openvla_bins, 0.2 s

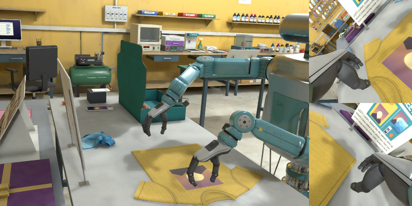R 5 130 1369, -4 96 27, -92 6 -38, 49, tips 15 15 124, 21 79 126, 4 79 125. L 155 243 981, -4 96 27, 96 -4 29, 50, tips 15 -14 124, 21 -79 126, 4 -79 125. Base. Camera 568, 5 -96 -27

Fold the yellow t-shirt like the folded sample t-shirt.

122 140 116 128 131 129 130 128 128 128 128 128 128 128 128 128 116 135 133 129 125 127 133 128 128 128 128 128 128 128 128 128 128 128 128
